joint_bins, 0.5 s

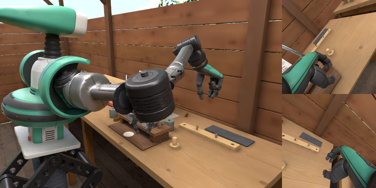R joints 124 81 -99 111 -105 77 -136, 509 -371 311, 0 0 -100, 98 -22 0, 31, tips 15 23 124, 24 70 126, 6 70 125, -10 40 66, -22 39 60. L joints 70 11 -85 115 29 -90 73, 369 -133 112, 0 0 -100, -92 40 0, 31, tips 15 -24 124, 24 -69 125, 6 -70 125, -10 -41 65, -22 -39 59. Torso joints 236. Base. Camera -154 -841 553, 57 77 -28, 80 -60 -3

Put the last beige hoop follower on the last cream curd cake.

128 128 128 128 128 128 128 84 128 128 128 128 128 128 128 128 128 128 128 128 128 128 128 137 101 141 62 140 155 97 92 128 130 128 128 126 128 128 126 128 128 128 128 128 128 128 128 128 128 128
